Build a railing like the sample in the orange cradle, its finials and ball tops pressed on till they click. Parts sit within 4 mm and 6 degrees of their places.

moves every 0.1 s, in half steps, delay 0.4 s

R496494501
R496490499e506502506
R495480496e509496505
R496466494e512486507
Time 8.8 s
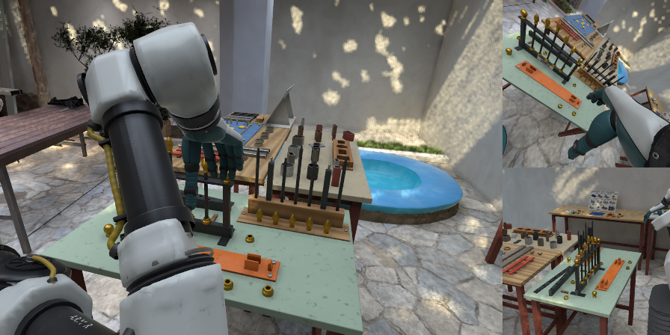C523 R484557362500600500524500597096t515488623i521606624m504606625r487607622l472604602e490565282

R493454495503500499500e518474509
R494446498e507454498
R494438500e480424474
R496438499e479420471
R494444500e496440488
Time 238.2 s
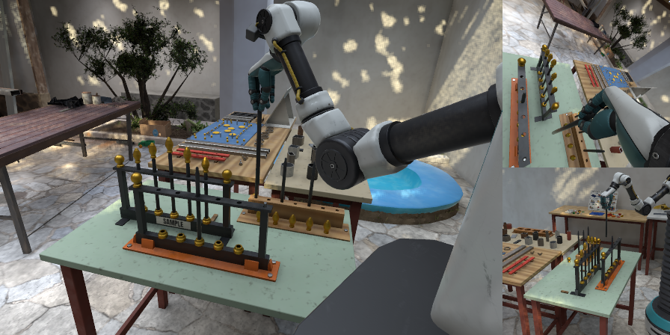C523 R505536442499600503445497583002t516537624i522553626m504553625r488547622l473549610e547547375

R454506468502486501500
R468510478501490503500
R482510485
R491508490502498501500
R496504494502498501500
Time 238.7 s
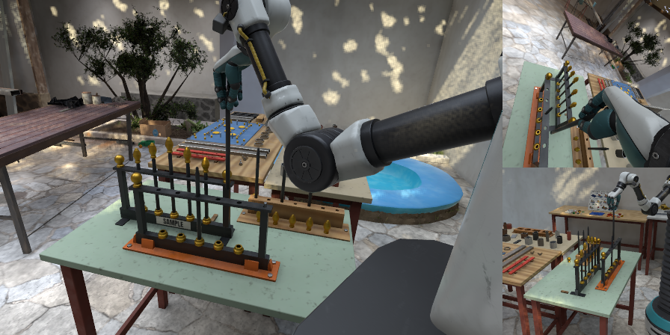C523 R486535429499600504431497573002t516536624i522553626m504553625r488547622l473549610e531544365

hold
hold
hold
hold
R499496496t501512496
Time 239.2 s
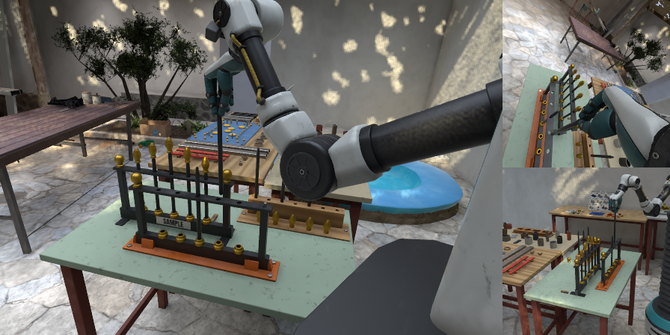C523 R483538427498600505429495570002t516536624i522553626m504553625r488547622l473549610e529546361

hold
hold
hold
hold
hold
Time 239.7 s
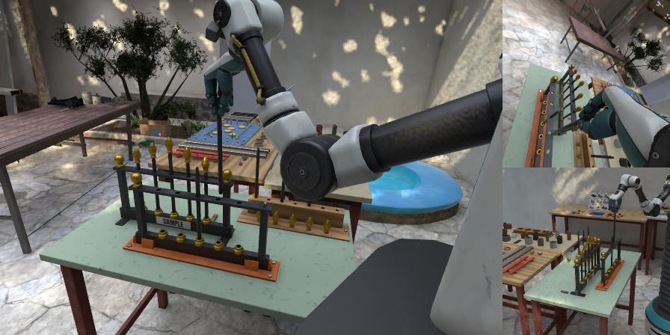C523 R482538427498600504429495570002t516536624i522553626m504554625r488547622l473549610e530546361

R499496496
R498500495
R496502494
R496504494
R496504494
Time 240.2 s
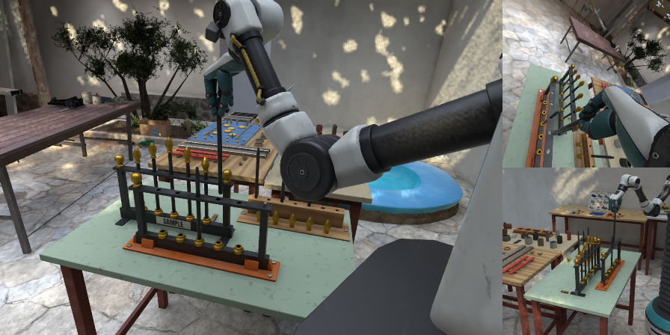C523 R482538427498600504429495570002t516536624i522553626m504554625r488547622l473549610e529546361

R498504495
R498504495
R499506496
R499506496
R501508496
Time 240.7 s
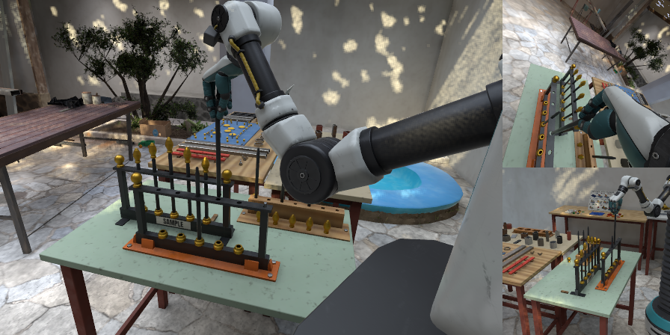C523 R482540427498600504429495570002t516536624i522553626m504554625r488547622l473549610e529547360

R499504496
hold
hold
hold
R501502498
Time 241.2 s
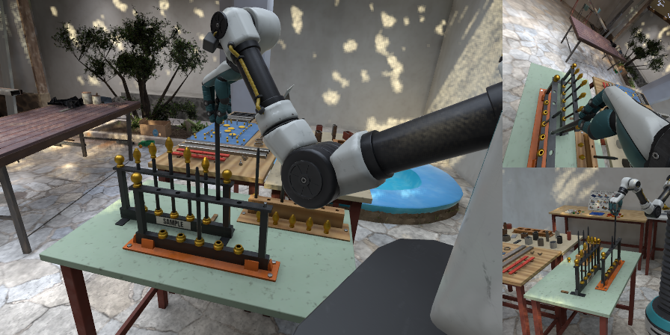C523 R481543426498600504429495570002t516536624i522553626m504554625r488547622l473549610e530548359

R501510498
R501522498
R501534496
R501550498t500511496
R501562498500500500500
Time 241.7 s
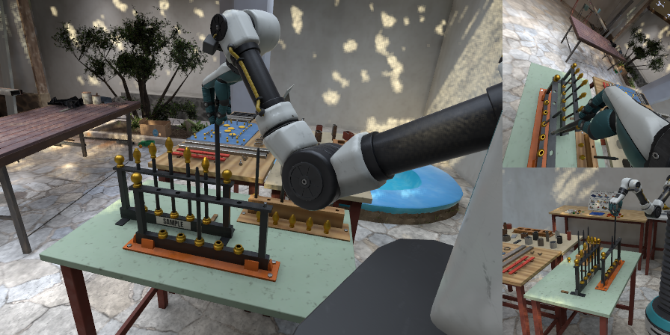C523 R481544426498600504429495570002t516536624i522553626m504554625r488547622l473549610e530549359

R501570498498500499500
R501570498
R501564498
R501556498
R501544498
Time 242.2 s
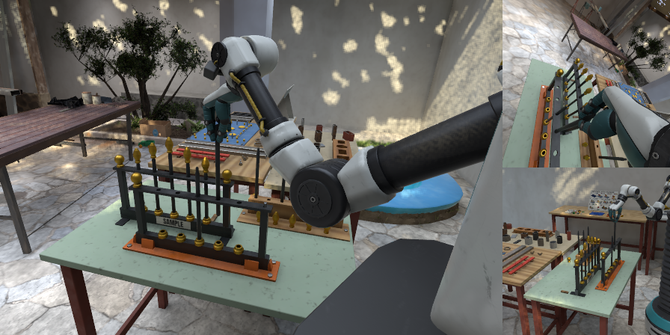C523 R481556427498600504429496570002t515536624i522552626m504554625r488547622l473549610e533555356

R501532498
R499518497499500502500
R499510497
R501502498500500500500
hold
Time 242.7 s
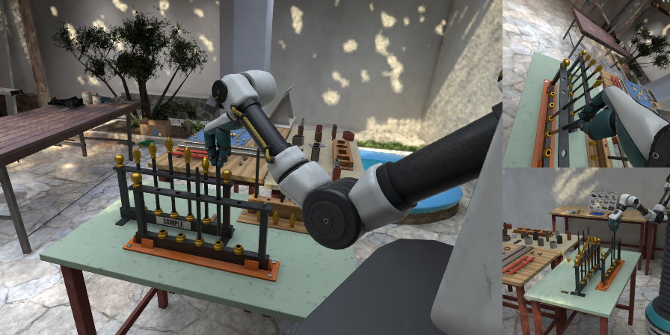C523 R482571427498600503429496570002t515536624i522552626m504554625r488547622l473549610e538562352

hold
R499496496
hold
hold
hold
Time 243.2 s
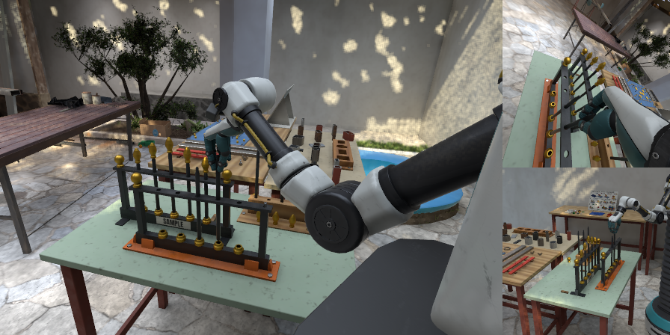C523 R482574427498600503429496570002t515536624i522552626m504554625r488547622l473549610e540563351

hold
Rt502512497
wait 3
R501496496
R501498496
R501500496502500501500
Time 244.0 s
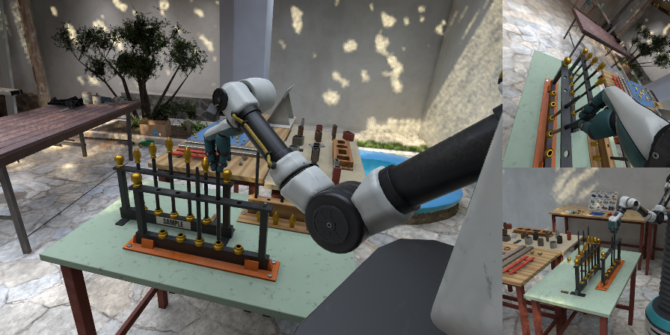C523 R481574427498600503429496570002t515536625i522552626m504554625r488547622l473549610e540563351

R501500496
R501500496501500503500
R499502496
R501506498502500501500
R499506497
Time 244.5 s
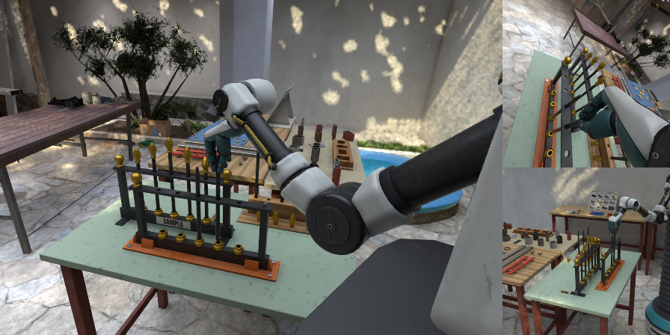C523 R482575427498600503429496570002t515536625i522552626m504554625r488547622l473549610e540563351

R499508496
R499512496
R501494498
R501494498
hold
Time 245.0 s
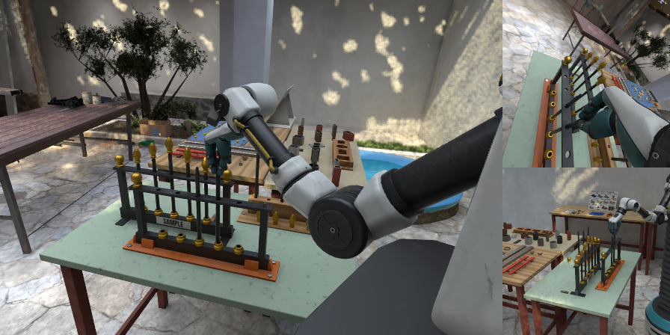C523 R482577427497600504429495570002t515536625i522552626m504554625r488547622l473549610e541564350

hold
hold
hold
R501486496
R499480496
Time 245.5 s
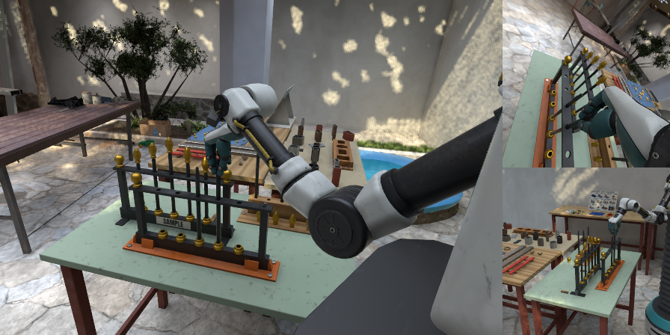C523 R482577427497600504429495570002t515536625i522552626m504554625r488547622l473549610e541564350

R499482497
hold
hold
R501494496
hold
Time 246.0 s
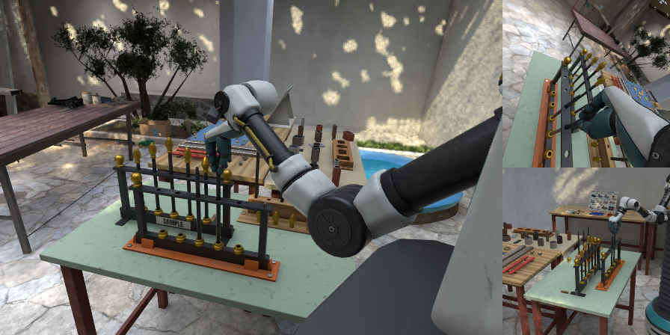C523 R482575427497600504429495570002t515536625i522552626m504553625r488547622l473549610e540564350

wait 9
R499496497498500499500
R500498500
R500500500498500499500
R500500500497500501500
R499500497
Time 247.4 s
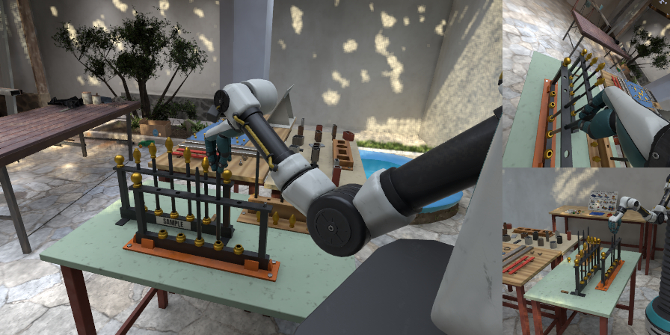C523 R482575427497600504429495570002t515536625i522552626m504553625r488547622l473549610e540564350

R501502498498500499500
R499504496
R501506498
R499508496
R501508496
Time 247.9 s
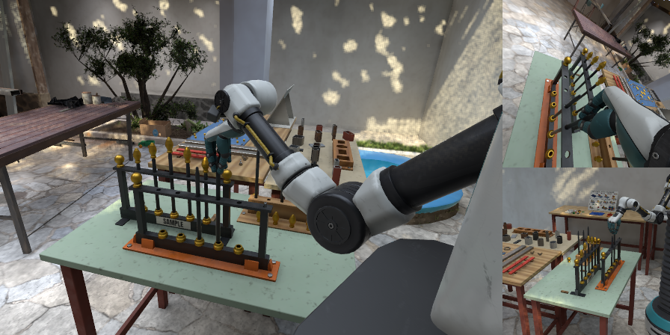C523 R482576427497600502429496570002t515536625i522552626m504553625r488547622l473549610e541563352

R499508496
R501506498
R501506498
R501506498
R499508496
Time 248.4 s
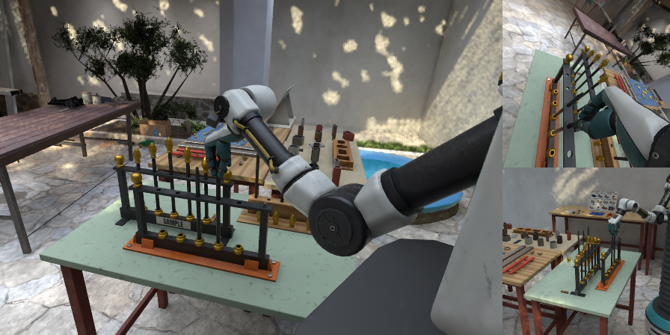C523 R482579427497600501429497570002t515536625i522552626m504553625r488547622l473549610e541564351

R499508496
R499508497
R499508497
R501508498
R501508496
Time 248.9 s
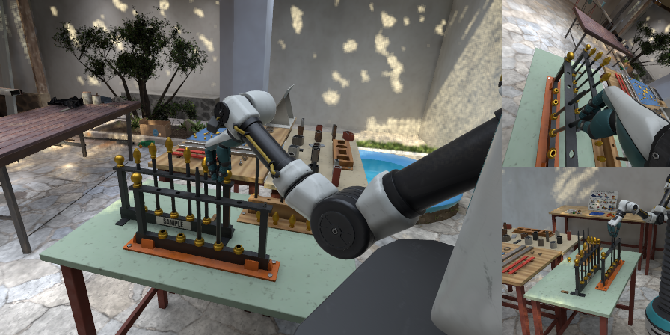C523 R482582427497600501429497570002t515536625i522552626m504553625r488547622l473549610e542565350

R501508496
R499508497t501513496i499492497
R499506497
R499506497
R501508496
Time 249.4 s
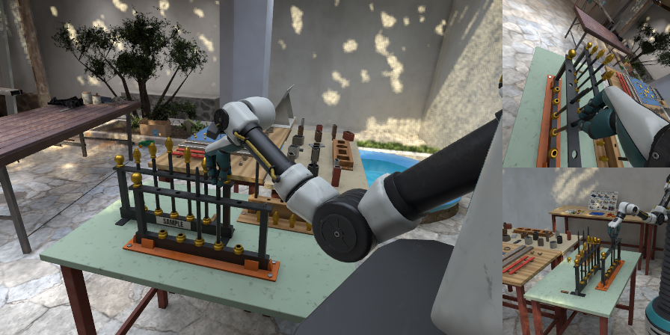C523 R482585427497600501429497570002t515536625i522552626m504553625r488547622l473549610e543566350

R501508496
R501508498
R499506497
R499508497
R499506496
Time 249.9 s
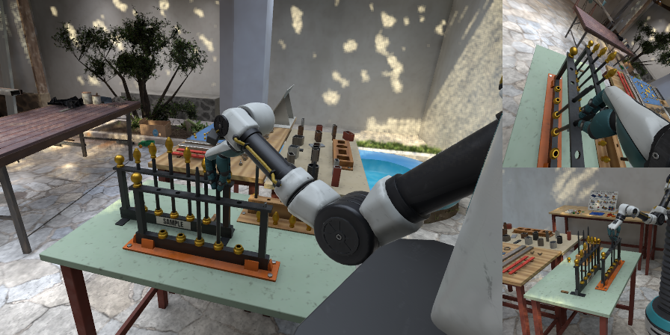C523 R482588427497600501429497570002t515536625i522552626m504554625r488547622l473549610e543566349

hold
R501498498
hold
hold
Rt501512496m500497499
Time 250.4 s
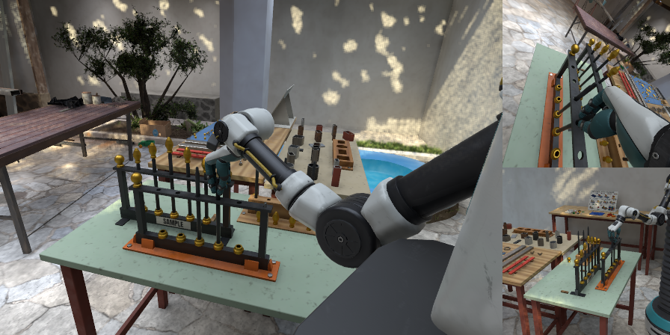C523 R481591427497600501429497570002t515536625i522552626m504554625r488547622l473549610e544567348

Rt500506498i499496498m500498499
Rt500499500i500501500m500501500
R499496496t500498500i500503500m500502500r500503500l500503500
R499492496t500496500i500504500m500505500r500505500l499505500
R499474496t500489499i500514500m500513500r499521502l500514500
R501454498t500485499i500518499m500516499r500523501l500521500
R503434499500502500500t500491500i499513500m500512500r500517500
R504424499500506500500t500497500m500505500r501507498
R511424504500514500500l500504499
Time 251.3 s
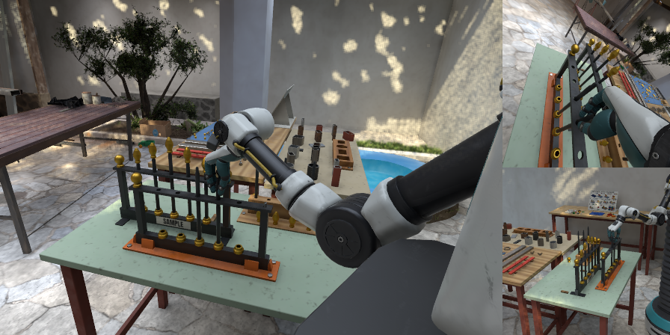C523 R482590427497600501429497570009t515533625i522556626m504557625r488550622l472552609e544567348

R521434508498522499500i500499500
R536448513499530497500l500501500
R547460517501534498500
R560470522501538498500
R570478523500538500500
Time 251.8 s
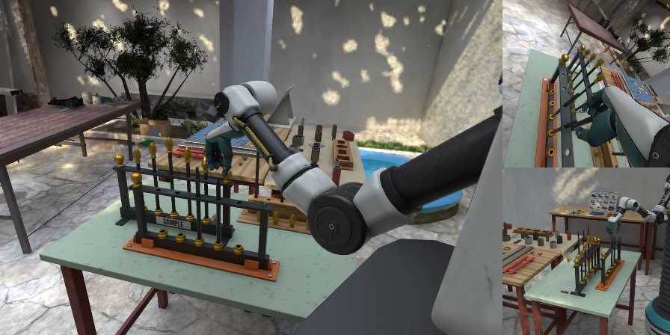C523 R483574428497600501433497575033t515523624i521571626m504571625r488571622l473572609e541563351

R583482528500540500500
R593488530498538499500
R602494531499538497500
R604502531499536497500
R604506529501534498500
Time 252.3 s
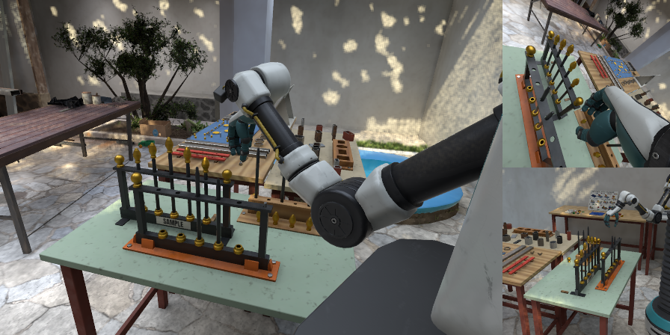C523 R497567434498600502459498591033t515523624i521570626m504571625r488571621l473573609e543563355

R606510530500532500500
R609512529500532500500
R607516528498532499500
R605520527499532497500
R603524527501532498500
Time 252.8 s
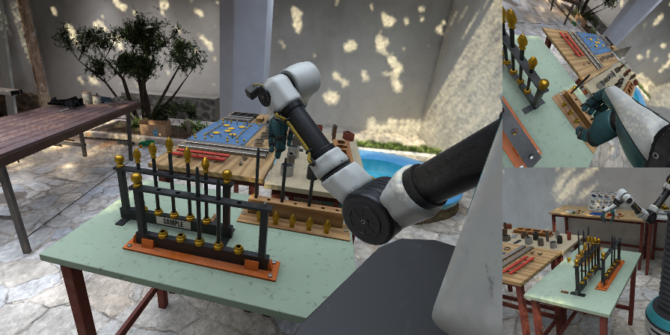C523 R523567442499600501490498599033t515523624i521570626m504571625r488571621l473573609e559566362

R604526525501534498500
R604528525500534500500
R600528524500534500500
R590528522500532500500
R570522517500526500500
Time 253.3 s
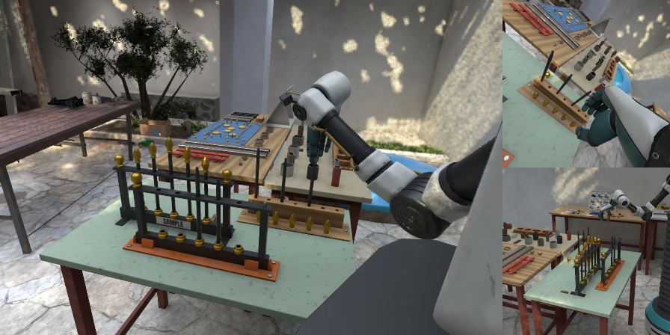C523 R550573450500600501518499598033t515523624i521570626m504571625r488571621l473573609e583566368

R551514512500520500500
R528506506
hold
hold
hold
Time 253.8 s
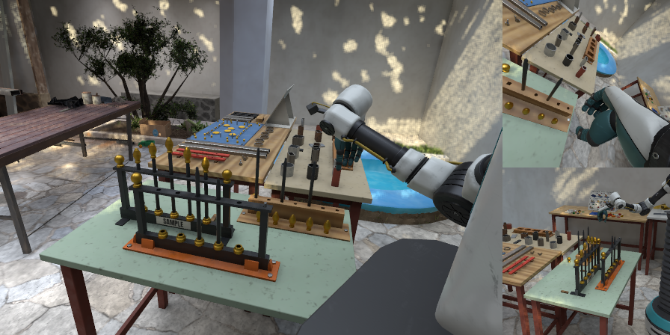C523 R572581456499600500543500590033t515523624i521570626m504571625r488571621l473573609e604561370

R499496497
hold
R499496497
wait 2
B502499505
B508495519
B517491538
R495502507498502499500 B524488552
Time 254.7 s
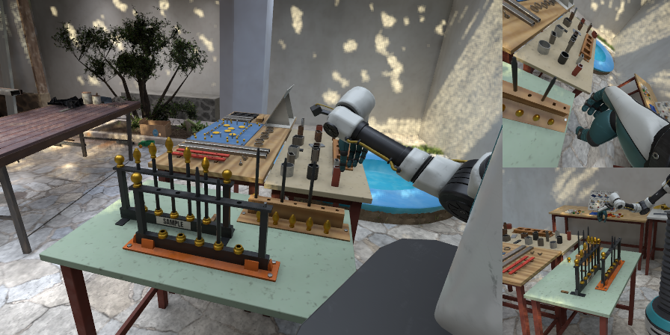C523 R575581456500600500546500589033t515523624i521570626m504571625r488571621l473573609e606560370

R492504510 B526488556
B523488552
B516492537
B507496517
hold
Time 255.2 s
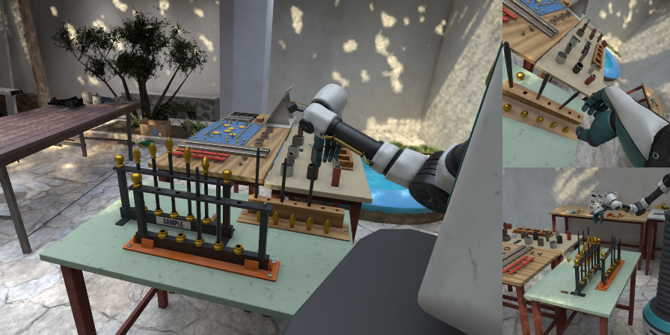C523 R553581465499600500536500593033t515523624i521570626m504571625r488571621l473573609e596560381

hold
hold
hold
hold
hold
